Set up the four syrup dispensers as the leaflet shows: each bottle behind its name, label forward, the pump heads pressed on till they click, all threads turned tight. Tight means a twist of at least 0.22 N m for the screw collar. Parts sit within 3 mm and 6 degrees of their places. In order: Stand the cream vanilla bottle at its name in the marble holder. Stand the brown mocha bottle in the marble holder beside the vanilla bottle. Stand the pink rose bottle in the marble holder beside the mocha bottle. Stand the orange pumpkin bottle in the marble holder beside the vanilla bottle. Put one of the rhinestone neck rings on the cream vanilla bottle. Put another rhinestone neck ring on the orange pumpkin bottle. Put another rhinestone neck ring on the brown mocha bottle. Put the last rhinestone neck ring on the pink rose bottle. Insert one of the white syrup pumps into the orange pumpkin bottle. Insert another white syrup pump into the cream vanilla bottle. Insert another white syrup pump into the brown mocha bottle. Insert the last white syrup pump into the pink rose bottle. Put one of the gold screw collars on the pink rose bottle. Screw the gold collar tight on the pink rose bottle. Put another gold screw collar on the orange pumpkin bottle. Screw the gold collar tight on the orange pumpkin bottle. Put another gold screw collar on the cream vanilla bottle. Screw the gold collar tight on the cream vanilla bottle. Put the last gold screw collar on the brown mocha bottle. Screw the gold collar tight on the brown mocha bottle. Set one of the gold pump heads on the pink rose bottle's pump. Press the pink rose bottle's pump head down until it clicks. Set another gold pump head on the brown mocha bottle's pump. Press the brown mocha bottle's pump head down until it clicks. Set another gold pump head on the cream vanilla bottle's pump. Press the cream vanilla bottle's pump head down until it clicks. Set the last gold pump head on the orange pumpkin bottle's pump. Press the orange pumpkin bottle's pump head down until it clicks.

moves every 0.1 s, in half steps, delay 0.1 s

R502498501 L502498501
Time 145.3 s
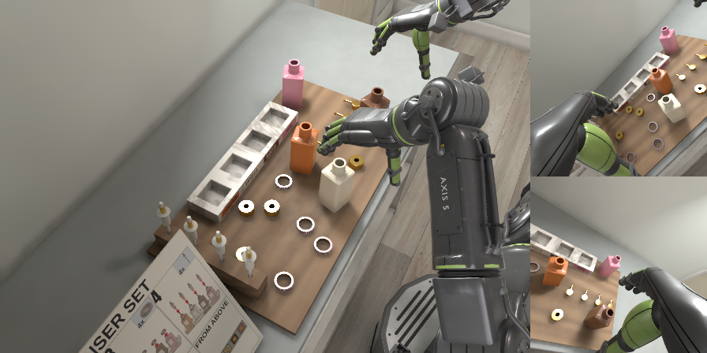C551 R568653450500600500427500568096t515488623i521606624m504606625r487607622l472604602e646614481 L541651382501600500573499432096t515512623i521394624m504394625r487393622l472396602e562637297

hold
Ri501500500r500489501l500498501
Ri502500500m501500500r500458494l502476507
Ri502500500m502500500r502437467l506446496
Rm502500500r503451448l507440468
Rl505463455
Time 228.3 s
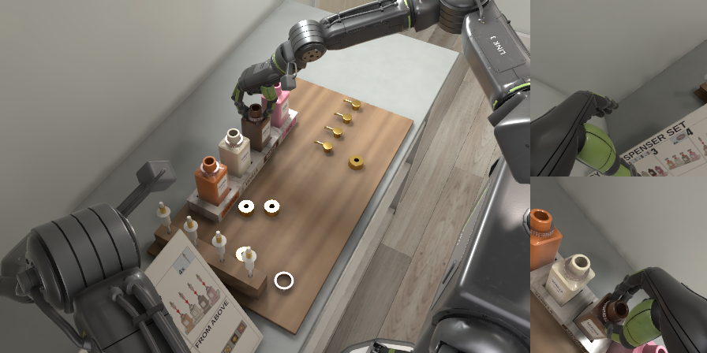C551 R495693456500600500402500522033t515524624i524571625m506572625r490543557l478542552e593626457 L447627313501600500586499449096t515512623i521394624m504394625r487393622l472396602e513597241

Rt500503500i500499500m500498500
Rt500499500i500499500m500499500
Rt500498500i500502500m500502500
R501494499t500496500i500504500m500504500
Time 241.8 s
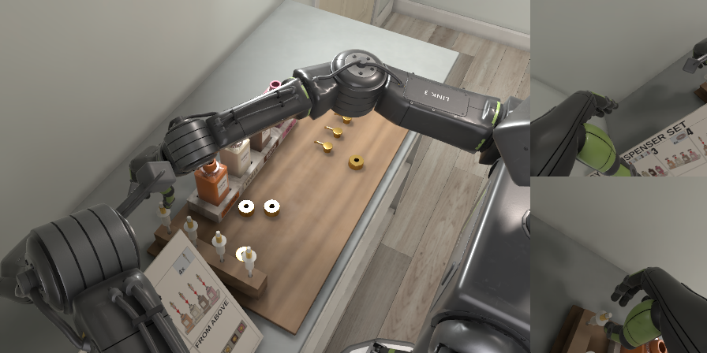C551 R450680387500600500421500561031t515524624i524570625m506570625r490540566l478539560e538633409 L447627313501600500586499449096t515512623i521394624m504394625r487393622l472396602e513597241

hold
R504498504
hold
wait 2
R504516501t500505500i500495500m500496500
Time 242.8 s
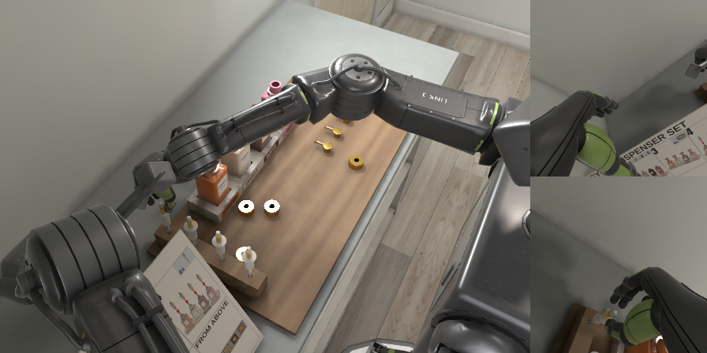C551 R450687388500600500421500561022t515528624i524565625m506566625r490540566l478539560e538636411 L447627313501600500586499449096t515512623i521394624m504394625r487393622l472396602e513597241

R504504501500498500500t500504500i500495500m500496500r499500500l501500500e499512499
Rr500500501e496506496
Rt500501501i500496500m500497501r500500501l500500501
Rt500503500i500495500m500496500
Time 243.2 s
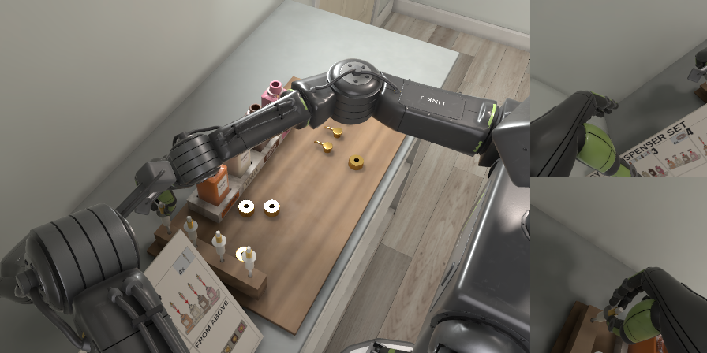C551 R451689388500600500420500560013t515533624i524561625m506562625r490540566l479539559e538639411 L447627313501600500586499449096t515512623i521394624m504394625r487393622l472396602e513597241

Rt500504500i500495500m500495500
Rt499504500i500495500m500495500
R504494498t500499500i500499500m500496500
R504476498500502500500m500495500
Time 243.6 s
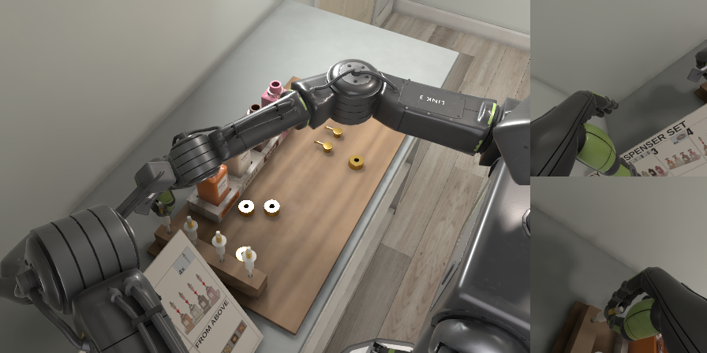C551 R451690388500600500420500560006t515536625i524556626m506557625r490540566l479539560e538639411 L447627313501600500586499449096t515512623i521394624m504394625r487393622l472396602e513597241

R504456501m500495500
R504440501t500503499i500497499m500500499
R506430506t500509498i499495499m500500499r500500498l500500499
R519428524i499496499r500500497l500500497
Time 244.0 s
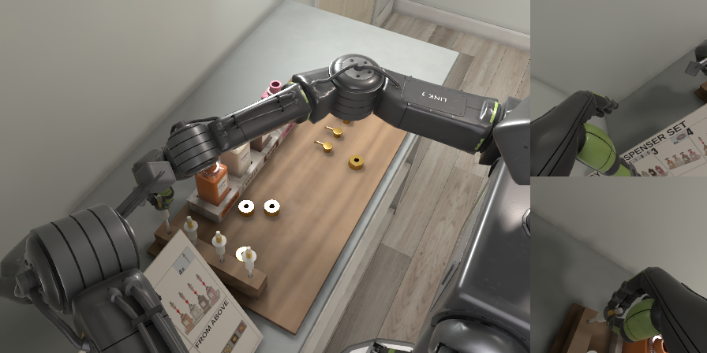C551 R451682388500600500421500561005t515534624i524556626m506553625r490540566l479539560e539635411 L447627313501600500586499449096t515512623i521394624m504394625r487393622l472396602e513597241

R534430546m500498499r500500497l501500497
R544432561t502507498i499495498m500497498r500500497e534462554
R548434565m500496498r500500497l501501498e538464556
R550434567t502508498i499494498r500500497l500500498e541468553
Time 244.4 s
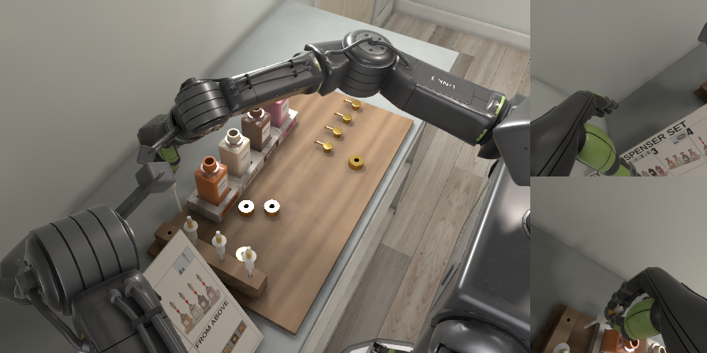C551 R456667396500600500421500561003t514537624i524555626m506554625r490540563l479539557e544627419 L447627313501600500586499449096t515512623i521394624m504394625r487393622l472396602e513597241

R550434564t502509497r500500497l500500498
R548434562t501506498i498495498m500499500r500500497l500500498
R545442560l500501498
R532478542r500501498l500501498
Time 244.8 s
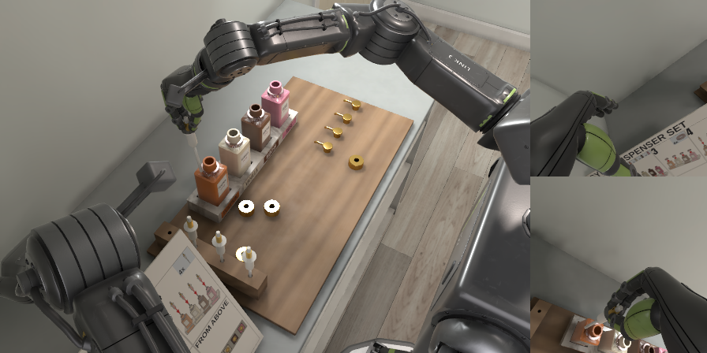C551 R467652410500600500421500561002t515537624i524555626m506553624r490540559l479540554e554621431 L447627313501600500586499449096t515512623i521394624m504394625r487393622l472396602e513597241

R518512522
R506516508
R503504503r500501499l500501499
hold
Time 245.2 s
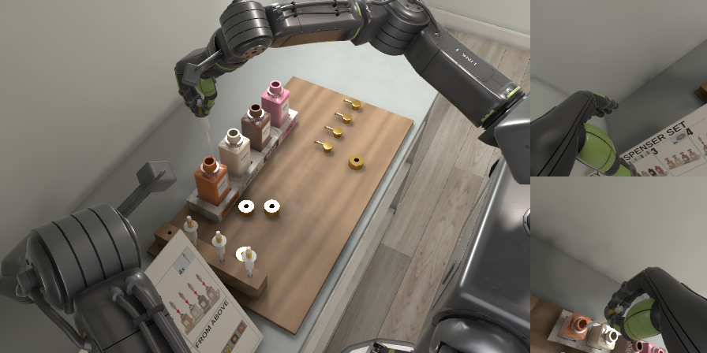C551 R471651416500600500421500561002t515537624i524555626m506553624r490541557l478541552e558621435 L447627313501600500586499449096t515512623i521394624m504394625r487393622l472396602e513597241

hold
R507512501502500507500r499502499
R510528501503500514500
R509550503500500511500e515522522
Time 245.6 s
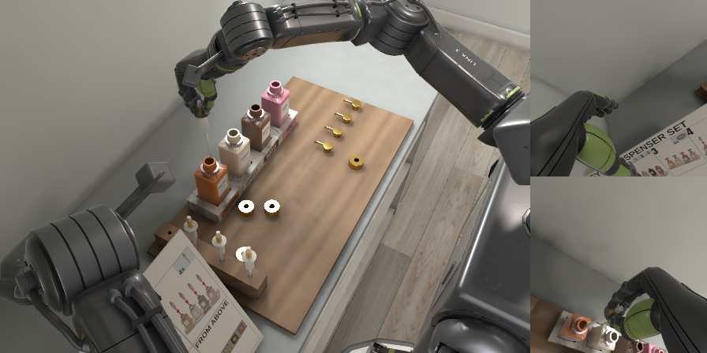C551 R471652416500600500421500561002t515537624i524555626m506553624r490542557l478542551e559622437 L447627312501600500586499449096t515512623i521394624m504394625r487393622l472396602e513597241

R504564501
R503570500
R503564500
R503552500
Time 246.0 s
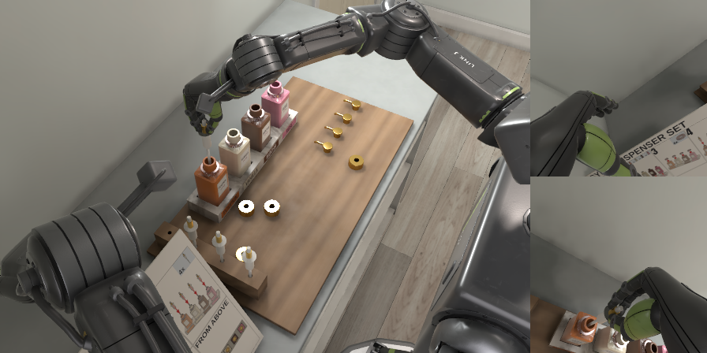C551 R472666416494600501421494561002t515537624i524555626m506553624r490543556l478542551e561628441 L447627313501600500586499449096t515512623i521394624m504394625r487393622l472396602e513597241

R503540500
R504540501
R504542501
R503542500
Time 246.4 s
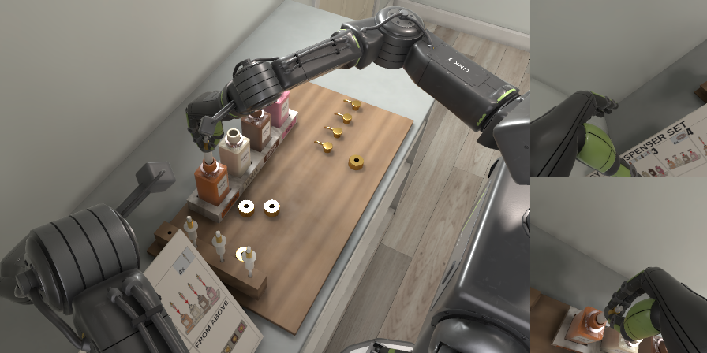C551 R472677416494600501421494561002t515537624i524555626m506553624r490543556l478542551e560634442 L447627313501600500586499449096t515512623i521394624m504394625r487393622l472396602e513597241

R503536500
R503520500
R504504501
R504498501
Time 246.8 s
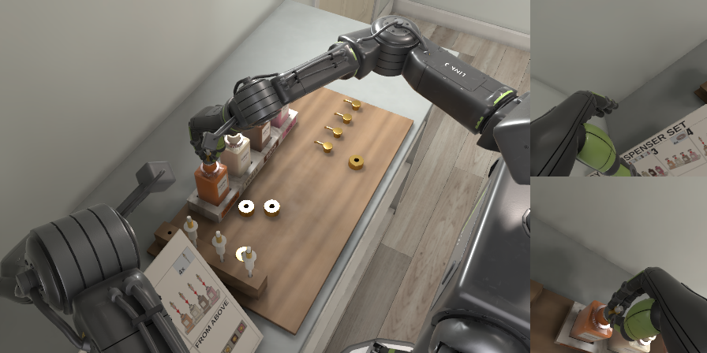C551 R471685416494600501421494561002t515537624i524555626m506553624r490543556l478542551e560638442 L447627313501600500586499449096t515512623i521394624m504394625r487393622l472396602e513597241

hold
Rt501505499m499500500
Rt500502500i500498500m500499500
Rt500499500i500501500m500501500
Rt500497500i500503500m501503500
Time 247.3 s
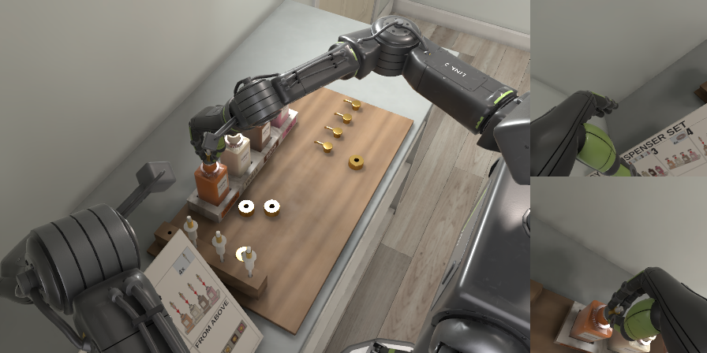C551 R472685416494600501421494561003t515536624i524556626m506553625r490543556l478542551e560639442 L447627313501600500586499449096t515512623i521394624m504394625r487393622l472396602e513597241

Rt500495500i500505500m500506500
Rt500491500i500511500m500513501r500498503l500499502
Rt500495500i500508500m500510501r500497504l501498505
Ri500504499r500498506l500499504
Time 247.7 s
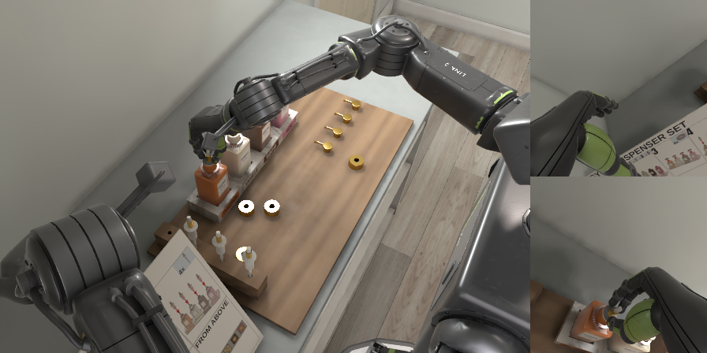C551 R472685416494600501421494561015t514531624i524562626m506560625r490542557l478541552e560639442 L447627313501600500586499449096t515512623i521394624m504394625r487393622l472396602e513597241

Rm500501500
Rl500500502
Rr500500502
Rr500500502
R503498500500498500500r500500502l501500502
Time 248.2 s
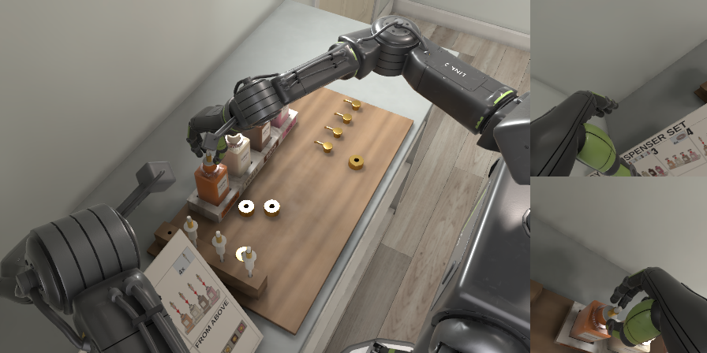C551 R472685416494600501421494561022t514528624i524566625m506565625r490540563l478540557e560639442 L447627313501600500586499449096t515512623i521394624m504394625r487393622l472396602e513597241

Rr500500502
R503494503500500500500e497492497
R503478503500502497500l500499501e497480494
R501460496500500492500t501495500i500504500m500505500
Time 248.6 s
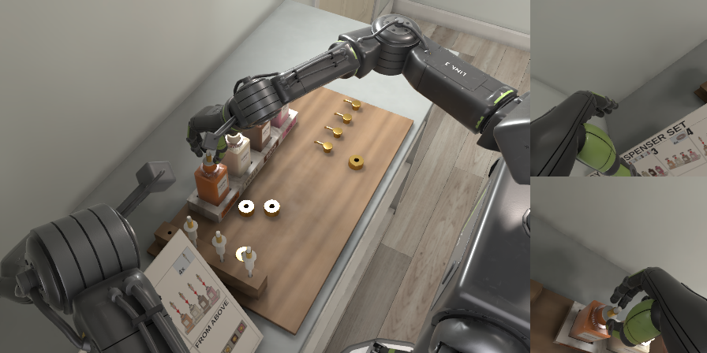C551 R472684417494600501421495561022t514528624i524566625m506565625r490540566l479540559e560638442 L447627313501600500586499449096t515512623i521394624m504394625r487393622l472396602e513597241

R498458476500500492500
R493462455500500494500
R490484432m500501500
R486502415
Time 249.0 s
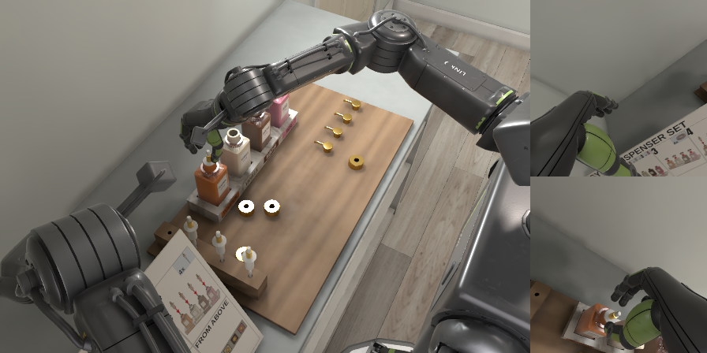C551 R470676409499600501421499561031t515524624i524570625m506570625r490540566l478539560e556633438 L447627313501600500586499449096t515512623i521394624m504394625r487393622l472396602e513597241

R486512410
R488512411e457498443
R489510418
R490508427
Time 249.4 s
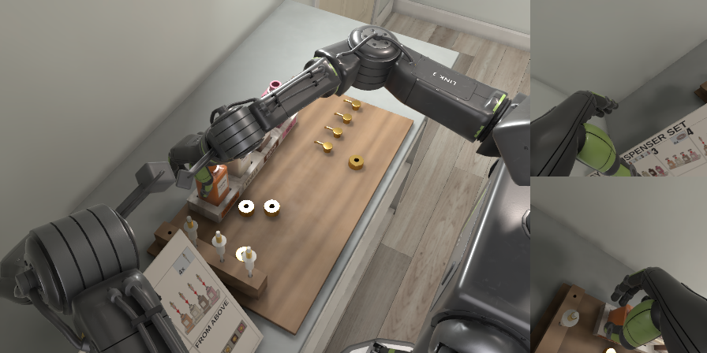C551 R467679390500600501421499561031t515524624i524570625m506570625r490540566l478539560e547633426 L447627312501600500586499449096t515512623i521394624m504394625r487393622l472396602e513597241

R494508448499500499500
R499502472
R503500489
hold
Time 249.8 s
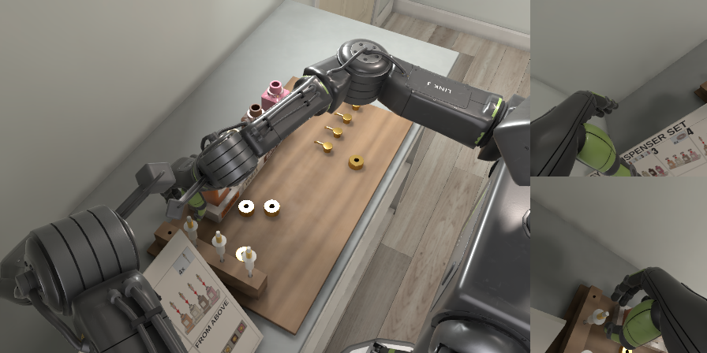C551 R465680379500600500421500561031t515524624i524570625m506570625r490540566l478539560e542633418 L447627312501600500586499449096t515512623i521394624m504394625r487393622l472396602e513597241

hold
hold
R501516499t500505500i500496500m500495500
R501534499
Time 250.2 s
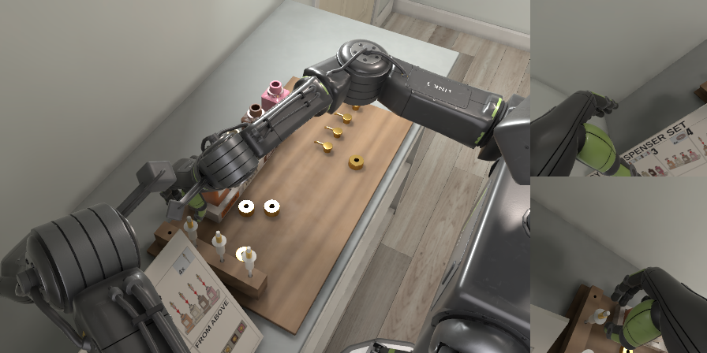C551 R465680379500600500421500561031t515524624i524570625m506570625r490540566l478539560e542634417 L447627313501600500586499449096t515512623i521394624m504394625r487393622l472396602e513597241

R500540500i500496500m500495500
R501534501i499500500m500499499
R503520500t500506499i499498500m500497499r500500498l501500498
Rt499504500i500496500m500495500r500500501l501500500
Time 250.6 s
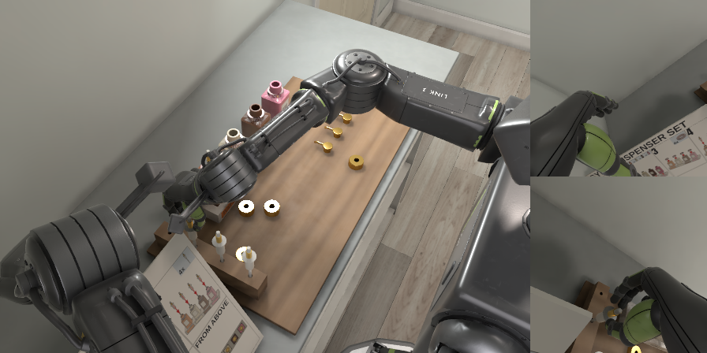C551 R464689379500600500421500561022t516528624i524566625m506565625r490540566l478539560e541638417 L447627313501600500586499449096t515512623i521394624m504394625r487393622l472396602e513597241

Rm500496500r500500501
Rt500502500i501496500m500496500l500500501
Rt500503500i500496500m500496500
Rt500504500i500496500
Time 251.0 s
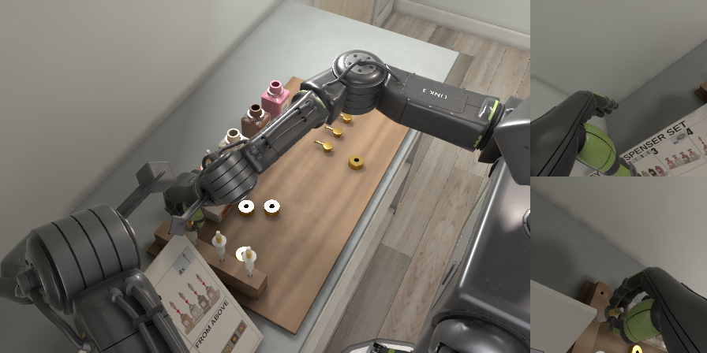C551 R465689379500600500421500561012t515533624i524561625m506560625r490540566l479539560e541639417 L447627313501600500586499449096t515512623i521394624m504394625r487393622l472396602e513597241

Ri500496500m500496500
R504494501t500504500i500496500m500496500
R504476501t500502500i500496500m500495500e501482499
R503452500t500499500i500495500m500501500
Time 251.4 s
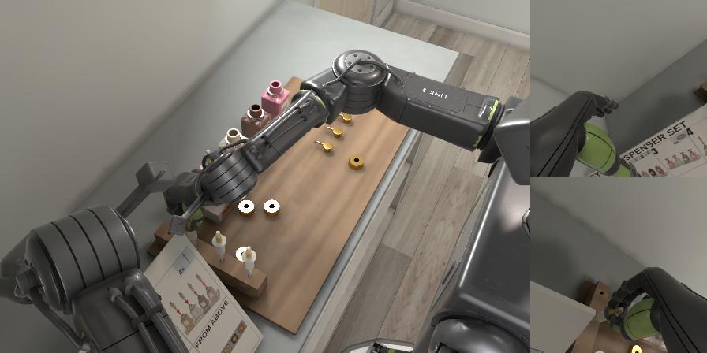C551 R465689379500600500421500561005t515536625i524556625m506556626r490540566l479539560e541639417 L447627313501600500586499449096t515512623i521394624m504394625r487393622l472396602e513597241

R503434503
R507428507t500507498i499499499m500497498r500500499
R526436536t501512497i499499499m500494498r500500497l501500498
R548448565t501508498i499500499m500496499l501500497e540470560
